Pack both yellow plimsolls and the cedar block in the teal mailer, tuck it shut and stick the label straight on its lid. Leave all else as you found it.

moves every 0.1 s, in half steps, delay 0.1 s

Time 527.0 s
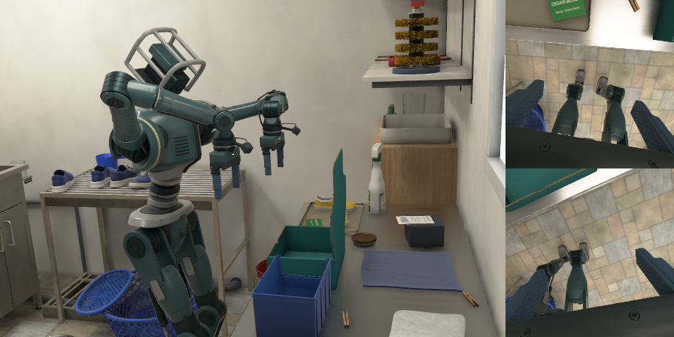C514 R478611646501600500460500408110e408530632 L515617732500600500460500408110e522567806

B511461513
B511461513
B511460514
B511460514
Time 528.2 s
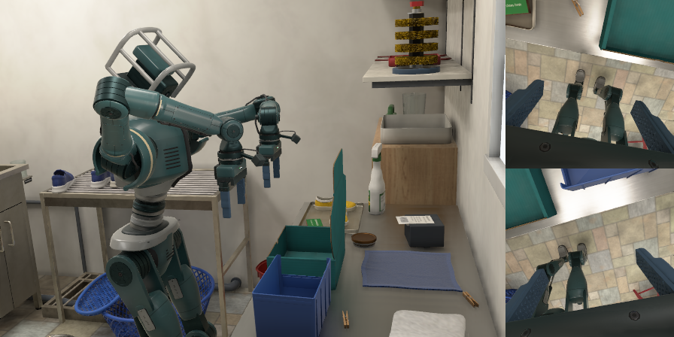C514 R484611605501600500471500404110e416530583 L511617694500600500471500404110e510567769

B506476508
B506479507
B505482506
B504486505
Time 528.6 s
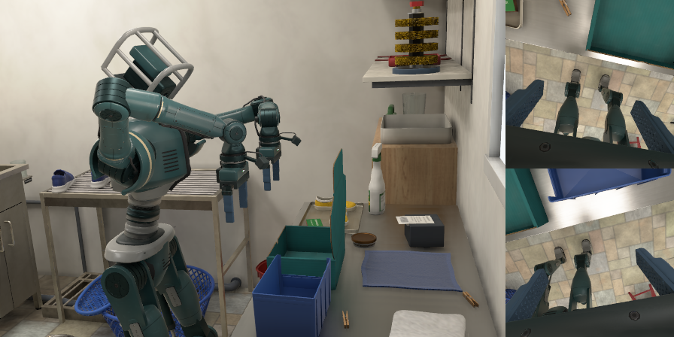C514 R486611596501600500473500404110e419530572 L511617686500600500473500404110e508567760

B503489504
B502493503
hold
hold
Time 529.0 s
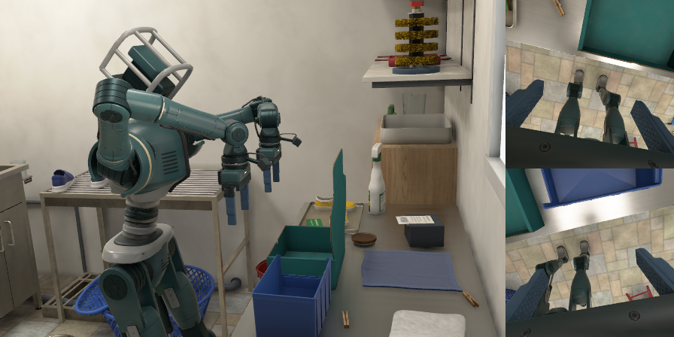C514 R487611592501600500474500403110e420530567 L511617682500600500475500403110e507567756

hold
hold
hold
R477516490511520504460e480532468 L483514521496492521460
